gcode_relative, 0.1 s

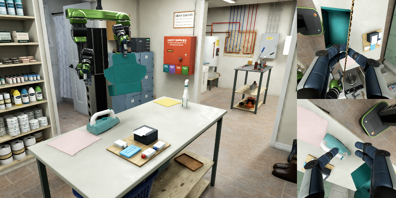R 461 -321 325, 0 0 -100, -82 57 0, 40, tips 0 -29 146, 12 28 146, -12 28 146. L 506 -18 524, 21 -1 -98, 98 -8 21, 0, tips 0 8 144, 12 -6 146, -12 -6 146. Base. Camera 1943 -832 671, -77 56 -29, 59 81 0

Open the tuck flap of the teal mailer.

T1 G91 G1 X0.0 Y0.0 Z0.0 A0.0 B0.0 C0.0 S40.4
T2 G91 G1 X0.6 Y-0.4 Z-0.1
